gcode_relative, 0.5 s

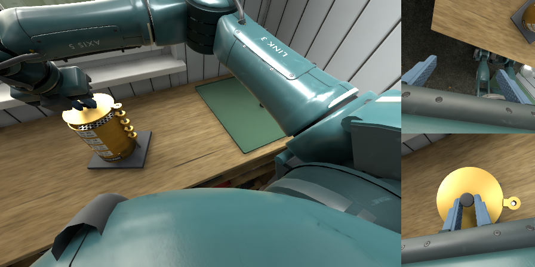R 508 63 1020, 49 -13 -86, -26 -97 -1, 23. L 355 349 1157, 0 0 -100, 0 -100 0, 110. Base. Head -31 51. Camera 95 -39 1271, 55 -32 -77, -51 -86 0

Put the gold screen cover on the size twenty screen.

T1 G91 G1 X-0.8 Y-0.8 Z-20.1 A0.0 B0.0 C0.0 S0.9
